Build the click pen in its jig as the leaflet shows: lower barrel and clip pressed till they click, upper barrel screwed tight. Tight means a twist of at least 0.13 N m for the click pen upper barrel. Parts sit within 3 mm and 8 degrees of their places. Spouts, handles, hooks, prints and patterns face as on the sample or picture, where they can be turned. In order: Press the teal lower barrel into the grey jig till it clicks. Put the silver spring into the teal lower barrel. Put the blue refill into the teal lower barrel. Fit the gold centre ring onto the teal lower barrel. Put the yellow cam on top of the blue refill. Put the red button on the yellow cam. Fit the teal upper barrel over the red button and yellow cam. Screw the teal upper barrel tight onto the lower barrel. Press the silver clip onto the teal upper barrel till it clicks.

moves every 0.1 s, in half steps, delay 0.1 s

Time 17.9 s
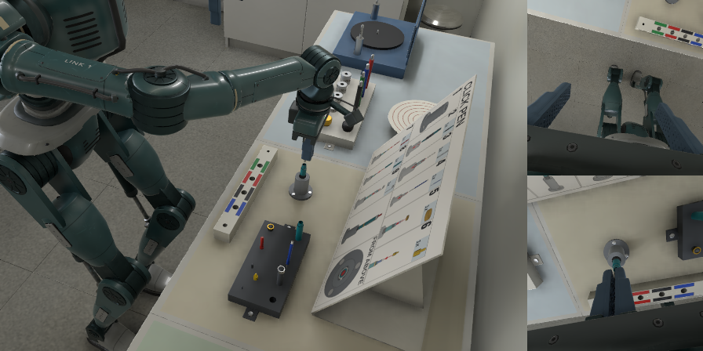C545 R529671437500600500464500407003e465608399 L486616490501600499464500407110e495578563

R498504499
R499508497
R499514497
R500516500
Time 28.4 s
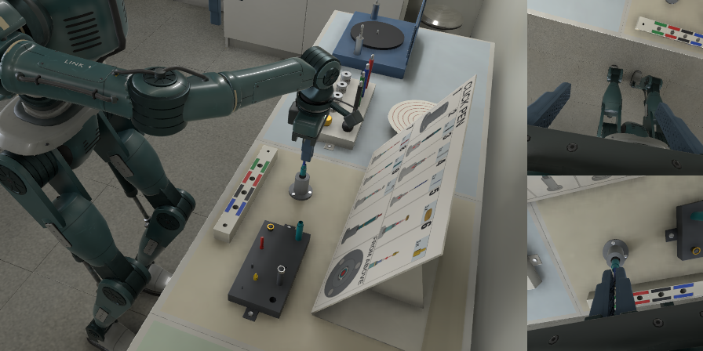C545 R529672436500600500464500407004e465608399 L486616490501600499464500407110e495578563

R500514500
R499508502
hold
R500502500
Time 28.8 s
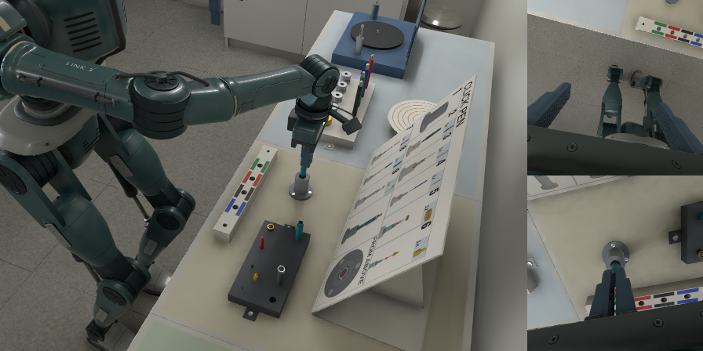C545 R529676436500600500464500407004e465610399 L486616490501600499464500407110e495578563

hold
hold
R500500500500500500521
hold
hold
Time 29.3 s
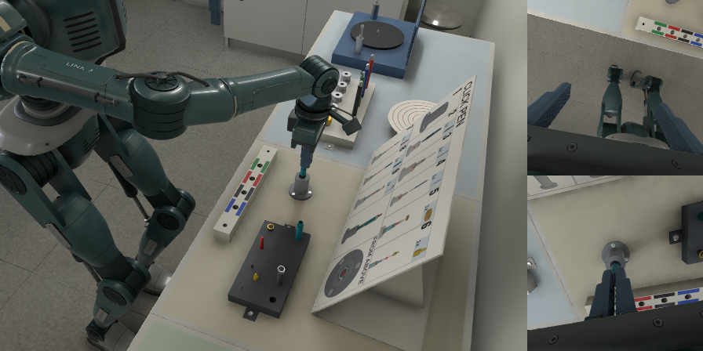C545 R529676436500600500464500407004e465610399 L486616490501600499464500407110e495578563

hold
hold
hold
R500498500
R500484500
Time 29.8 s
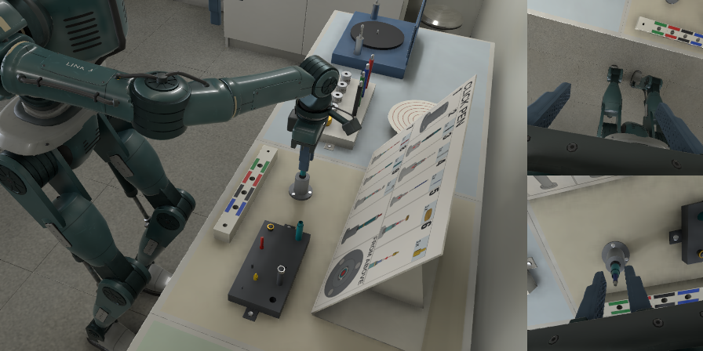C545 R529676436500600500464500407025e465610399 L486616490501600499464500407110e495578563

R500470500
R498462495
R493464488
R481480466
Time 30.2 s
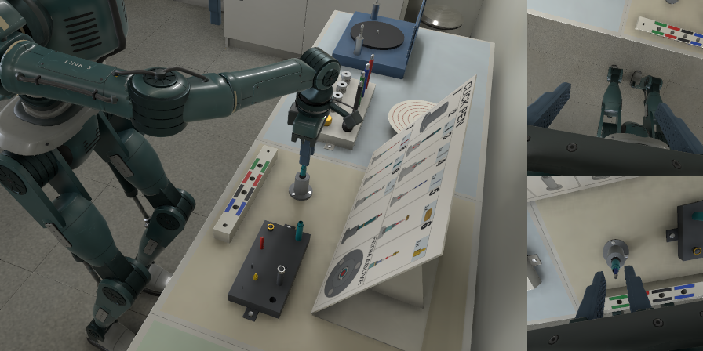C545 R529672436500600500464500407025e465608398 L486616490501600499464500407110e495578563

R469502445
R459522427
R454536420
R453542418
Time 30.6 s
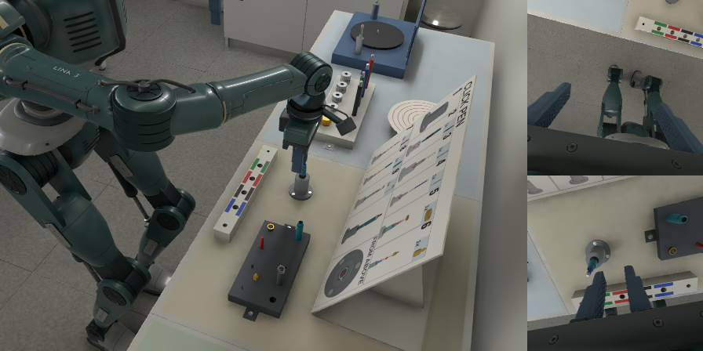C545 R524669428500600500464500407025e460607386 L486616490501600499464500407110e495578563

R456546421
R459550432
R465550443
R480542464e480510477
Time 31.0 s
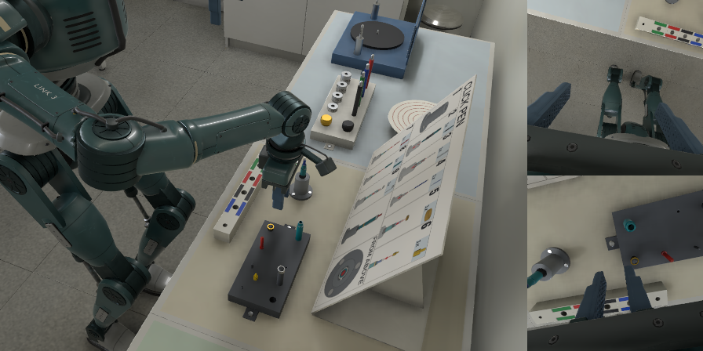C545 R513680410500600500464500407025e451611371 L486616490501600499464500407110e495578563

R493532483
R498518495
hold
hold
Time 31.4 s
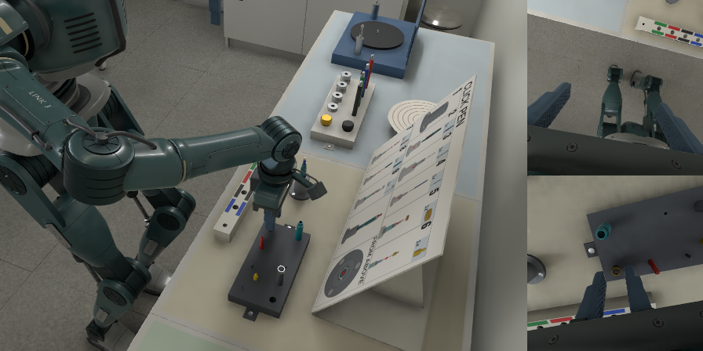C545 R511687405500600500464500407025e448613368 L486617490501600499464500407110e495578563

hold
R500506500
R502510501
R500516500
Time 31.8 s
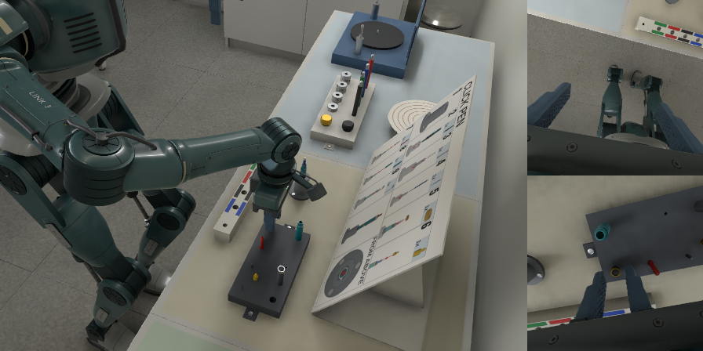C545 R511688405500600500464500407025e448613368 L486616490501600499464500407110e495578563

R500518500
R500514500
R502510501
hold
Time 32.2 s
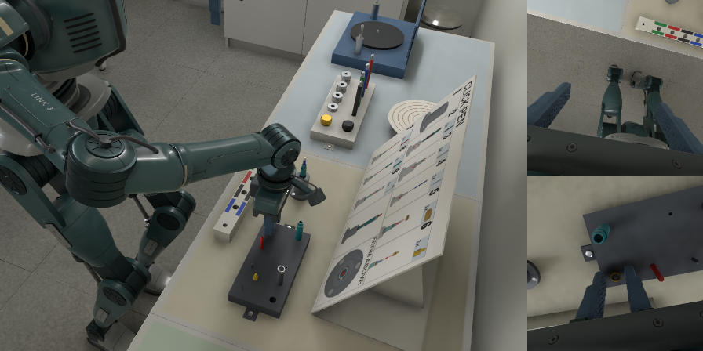C545 R511691405500600500464500407025e448615369 L486616490501600499464500407110e495578563

hold
hold
R500500500500502500475
hold
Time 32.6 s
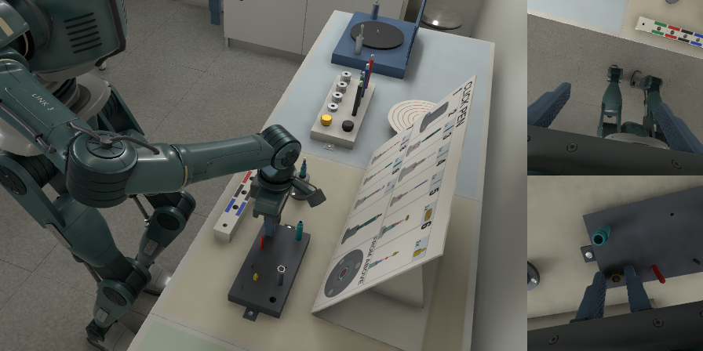C545 R511691405500600500464500407024e448615369 L486616490501600499464500407110e495578563

hold
hold
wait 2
R499492502
R501476503
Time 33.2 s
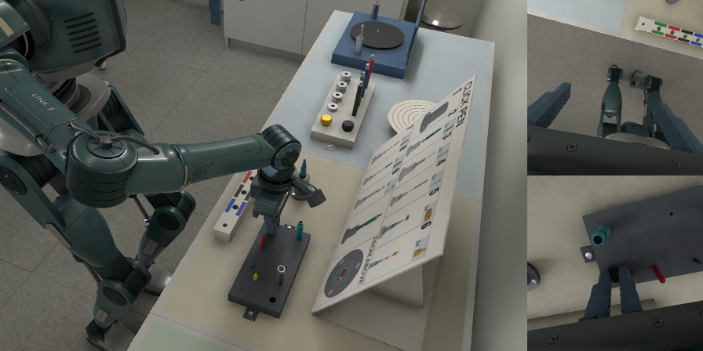C545 R511691405500600500463500407012e448615369 L486616490501600499464500407110e495578563

R509458518
R522446537
R534442558
R543442572
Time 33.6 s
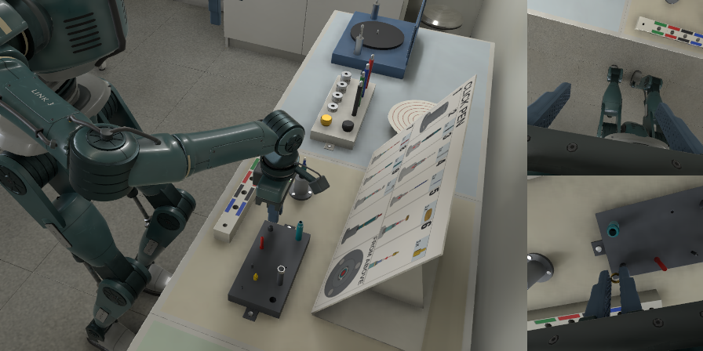C545 R513684409500600500463500407012e450612371 L486616490501600499464500407110e495578563

R545446582
R547448582
R544458579
R542470571
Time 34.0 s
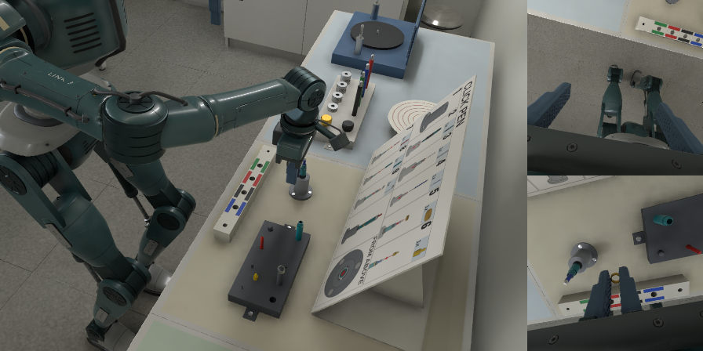C545 R522672425500600500463500407012e460607385 L486616490501600499464500407110e495578563

R531488555
R518506531
R507516512
hold
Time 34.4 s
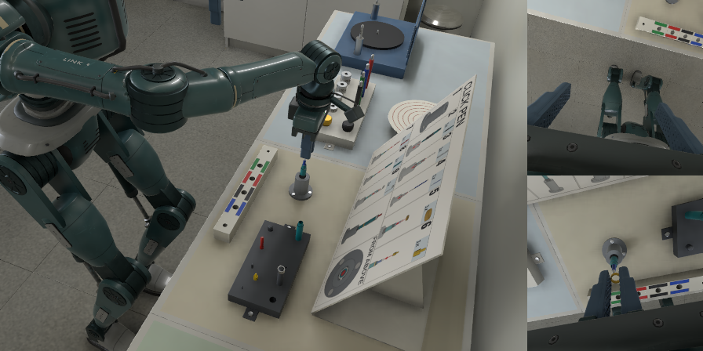C545 R529669436500600500463500407012e465606398 L486616490501600499464500407110e495578563

hold
hold
R501508498
R501518498
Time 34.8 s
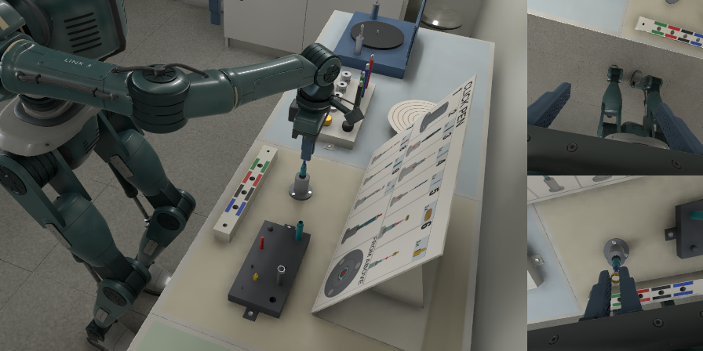C545 R529670437500600500463500407012e465607399 L486616490501600499464500407110e495578563

R500524500
R500522500500498500500
R500518500
R500512500
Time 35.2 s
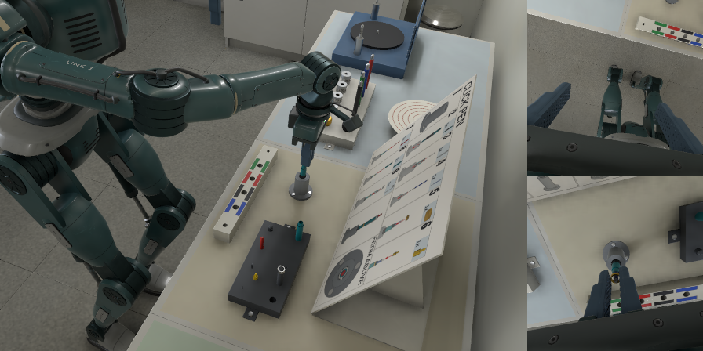C545 R529675436500600500464500407012e465609399 L486616490501600499464500407110e495578563

R500506500
hold
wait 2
R500502500
hold
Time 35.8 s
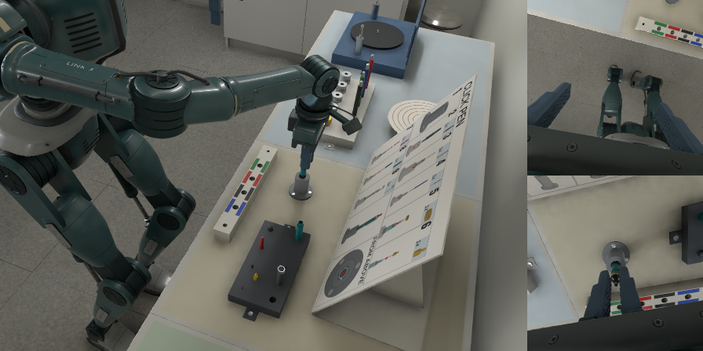C545 R529676436500600500464500407012e465610400 L486616490501600499464500407110e495578563

R500504500
R500506500
R500508500
R500508500
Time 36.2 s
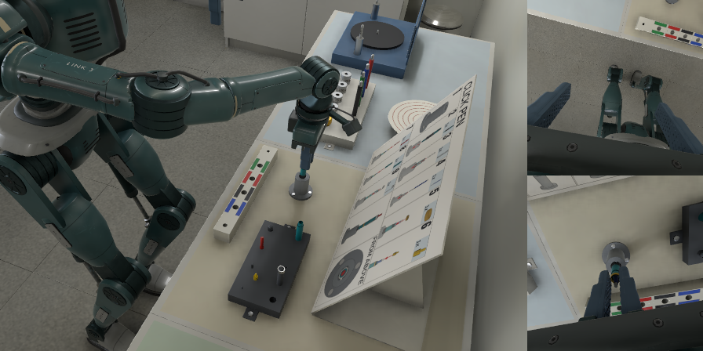C545 R529676436500600500464500407012e465610400 L486616490501600499464500407110e495578563

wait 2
R500504500
R500500500
R500498500
R500496500
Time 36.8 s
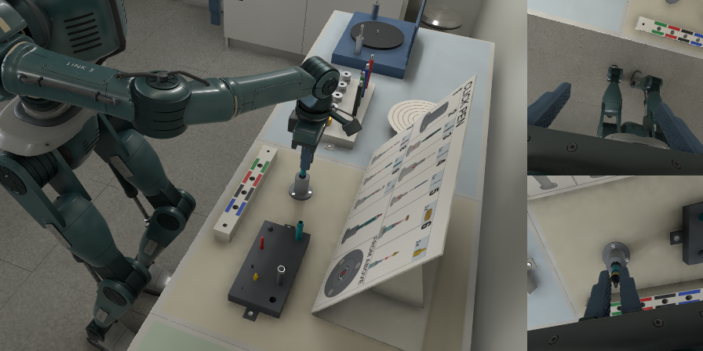C545 R529676436500600500464500407012e465610400 L486617490501600499464500407110e495578563

hold
R500496500
R500498500
hold
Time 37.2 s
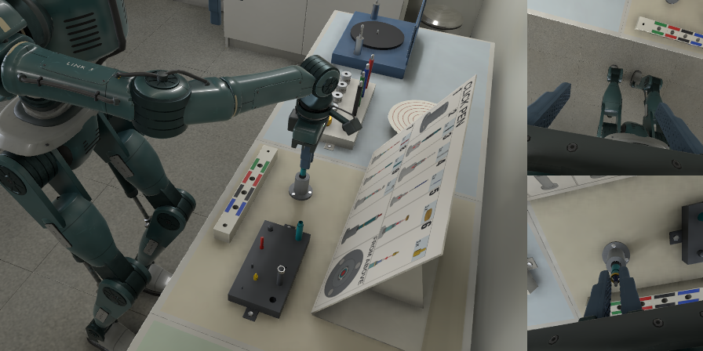C545 R529676436500600500464500407012e465610400 L486616490501600499464500407110e495578563

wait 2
R500502500
R499504502
R499506502
R500506500
R500506500
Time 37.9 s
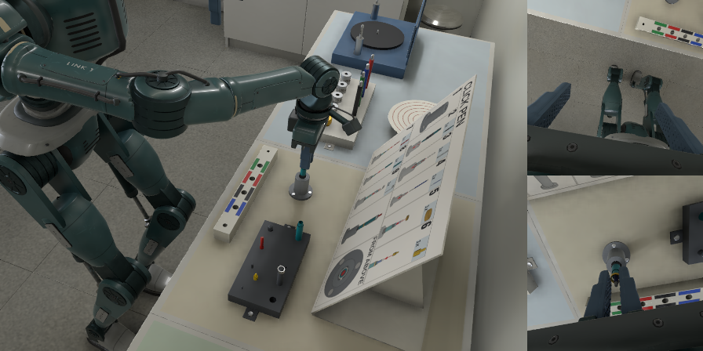C545 R529676437500600500464500407012e465610400 L486616490501600499464500407110e495578563

R500504500
hold
hold
R498504499
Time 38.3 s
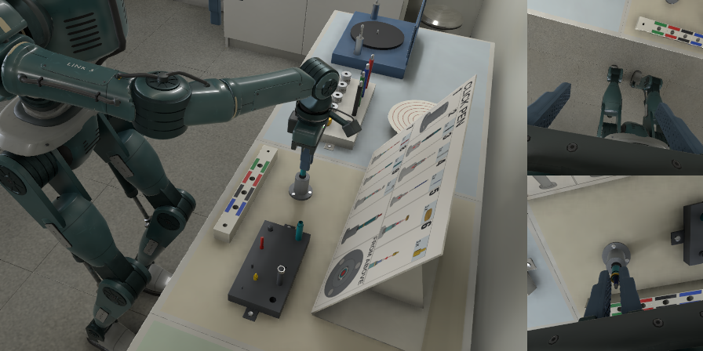C545 R529677436500600500464500407012e465611400 L486616490501600499464500407110e495578563

R500506500
R500508500
R500506500500500500510
R500504500500500500507
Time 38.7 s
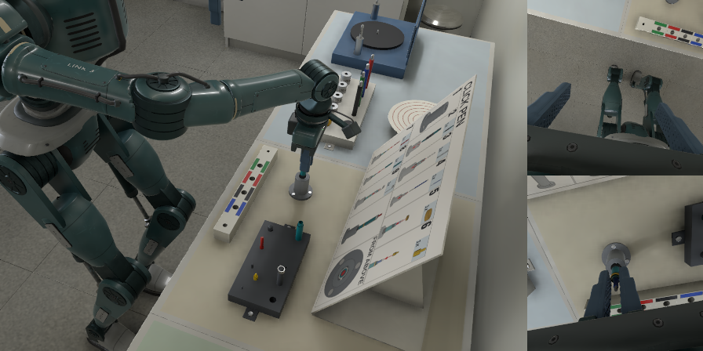C545 R529678436500600500464500407012e465611400 L486616490501600499464500407110e495578563

hold
hold
R500498500
R500482500
R500464500
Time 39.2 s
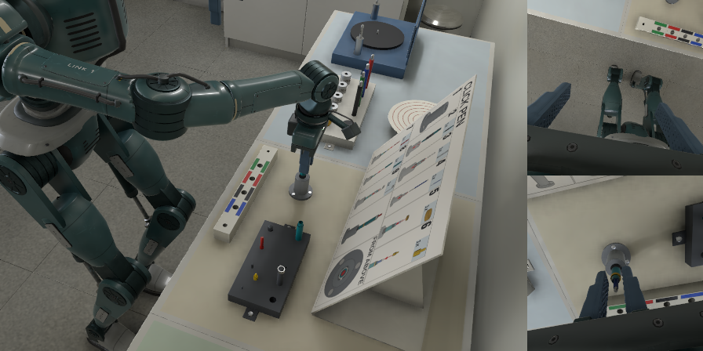C545 R529679436500600500464500407019e465611400 L486616490501600499464500407110e495578563

R497446496
R494440488
R485454462
R474478434
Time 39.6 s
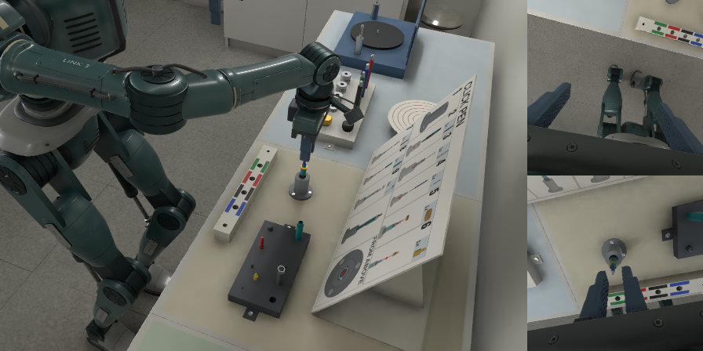C545 R528667435500600500464500407019e464606397 L486616490501600499464500407110e495578563

R464500409
R458510398
R456518397
R456524397
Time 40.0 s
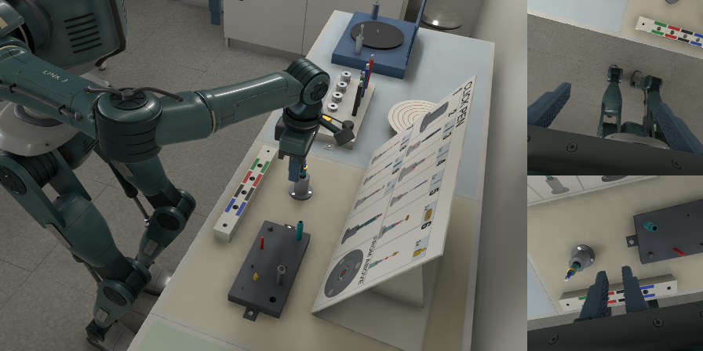C545 R522667419500600500464500407019e458605381 L486616490501600499464500407110e495578563

R458528398500500500500
R458530398
R459534401
R460538403
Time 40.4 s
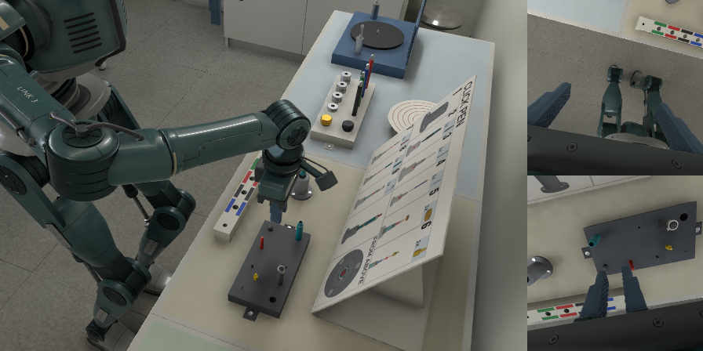C545 R511673395500600500464500407019e446607365 L486616490501600499464500407110e495578563

R464542409
R468544423
R479542450
R490536475
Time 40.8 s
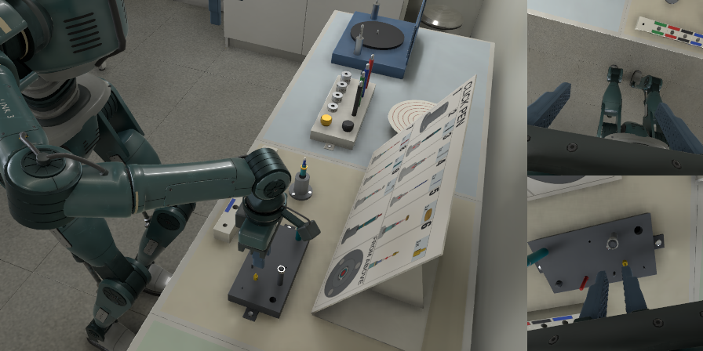C545 R504682377500600500464500407019e435610356 L486616490501600499464500407110e495578563

R497520492
hold
hold
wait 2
R500506500
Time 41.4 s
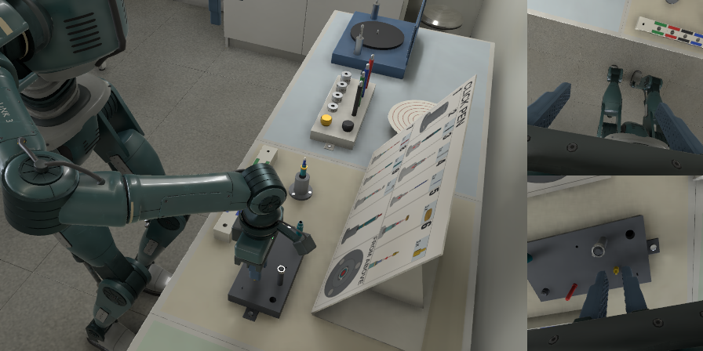C545 R503686375500600500464500407019e433612355 L486616490501600499464500407110e495578563

R498516499
R498524499
R500526500
R499524502
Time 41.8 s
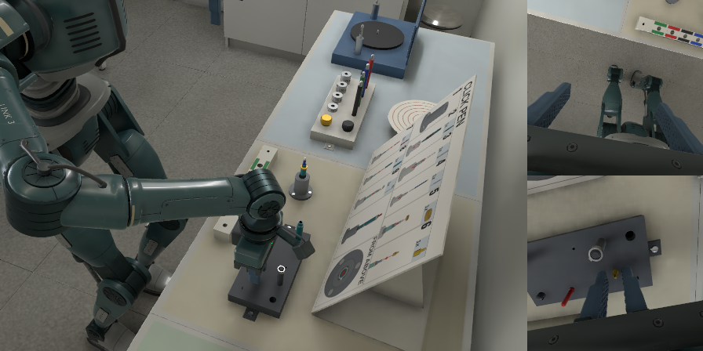C545 R503689375500600500464500407019e434613355 L486616490501600499464500407110e495578563

R500516500
R500508500
hold
hold
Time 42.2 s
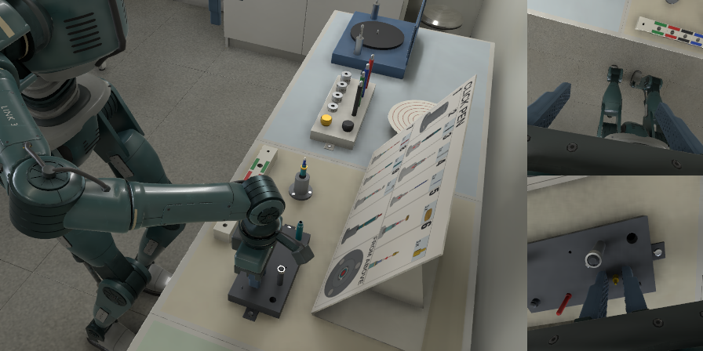C545 R503692375500600500464500407019e434615356 L486616490501600499464500407110e495578563

R500500500500500500487
hold
hold
hold
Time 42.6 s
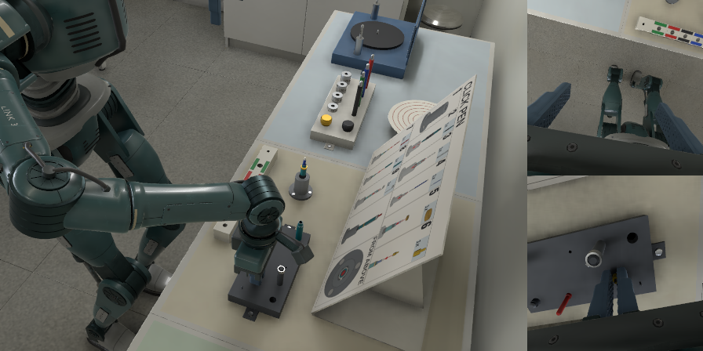C545 R503692375500600500464500407007e434615356 L486616490501600499464500407110e495578563

R500496500
R502484501
R502470505
R509452522e506474501
R516442541e518470509
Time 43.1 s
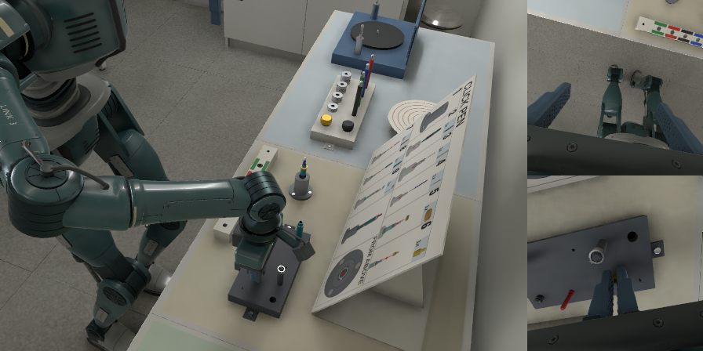C545 R503690375500600500464500407007e434614356 L486616490501600499464500407110e495578563

R526440561e534468521
R533446575e543478531
R535452583
R536458588
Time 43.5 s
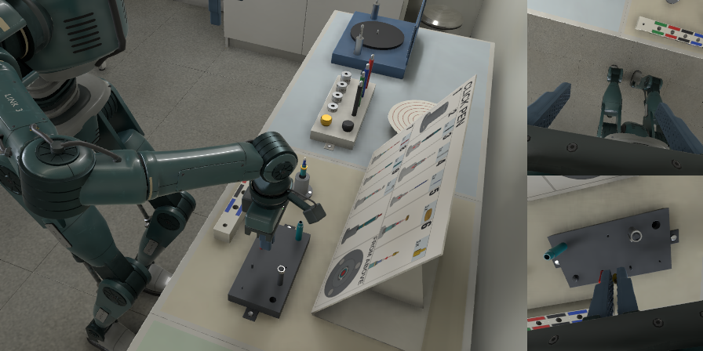C545 R508677387500600500464500407007e440608360 L486617490501600499464500407110e495578563

R536464591
R538468591
R540474592
R538478591
